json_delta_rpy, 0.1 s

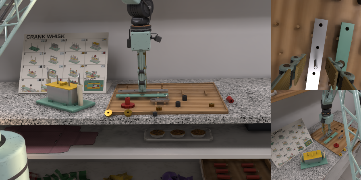R 197 -766 52, 0 0 -100, -77 64 0, 54. Base. Camera -1131 209 492, 79 -55 -27, -58 -81 -3

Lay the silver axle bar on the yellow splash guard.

{"arm": {"position": {"x": 0.2, "y": -0.2, "z": -2.0}}}
